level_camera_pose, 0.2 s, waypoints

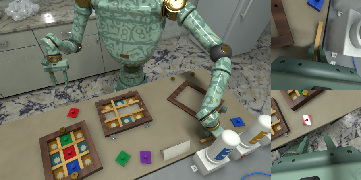R -391 628 613, 5 91 -42, -99 -2 -15, 50. L 400 740 376, 51 86 2, 34 -18 -92, 13. Base. Camera 761, 1 74 67, 100 -1 0
R402657403505591458401498485050 L600685344551586502534482408013 B500500500

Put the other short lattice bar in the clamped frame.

L600683344551586502534482408000
